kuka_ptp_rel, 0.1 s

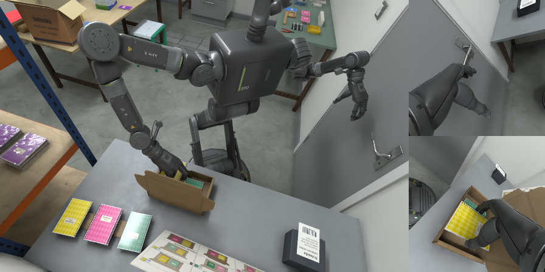R joints 3 118 -61 127 22 15 36, 211 -395 917, 5 -3 -100, 64 77 1, 83, tips 15 -1 125, 24 97 126, 7 97 125, -10 43 56, -22 42 51. L joints -28 41 65 139 72 -98 3, 226 441 1046, 0 0 -100, -100 0 0, 96, tips 15 12 123, 21 -106 124, 4 -106 125, -13 -107 122, -28 -104 102. Torso joints 360. Base. Camera 616 -478 1689, -55 28 -79, 37 93 8

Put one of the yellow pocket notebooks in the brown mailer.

R: PTP_REL {A1 -0.81, A2 -1.66, A3 0.71, A4 -1.45, A5 -0.15, A6 -0.44, A7 0.15}
R: GRIP(68.1)
